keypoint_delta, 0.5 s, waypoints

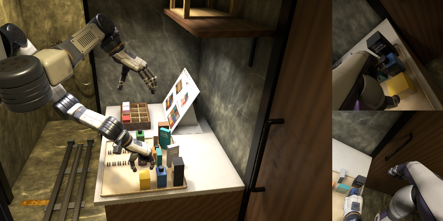R -97 325 785, 0 100 0, 100 0 -8, 96, tips 15 -12 123, 21 106 124, 4 106 125, -13 107 122, -28 104 102. L -84 674 772, 3 100 1, -98 3 -18, 33, tips 15 -13 124, 15 -80 126, 7 -44 74, -10 -40 66, -21 -39 60. Base. Camera 772, 1 47 88, 100 -1 0

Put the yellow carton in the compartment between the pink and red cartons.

R500500500 L495534498523503504514496502t500500500i500500500m500500500r500500500l501500500
